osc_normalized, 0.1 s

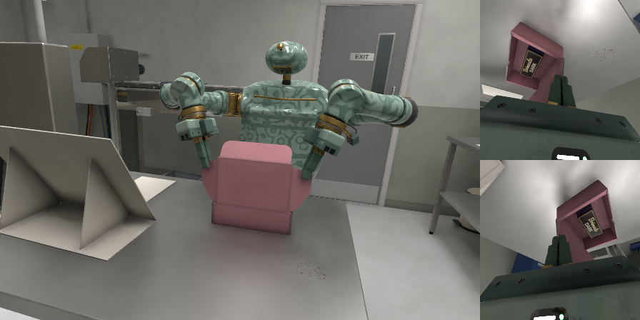R 627 -135 169, 18 35 -92, -94 34 -5, 2. L 616 128 168, 20 -35 -92, 92 39 5, 2. Base. Camera 1331 143 400, -93 -24 -28, -27 96 4

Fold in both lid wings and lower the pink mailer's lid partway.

[-0.030, 0.011, -0.002, 0.012, -0.021, -0.165, 1.00, -0.027, -0.015, -0.002, -0.008, -0.020, 0.167, 1.00, 0.000, 0.000, 0.000]
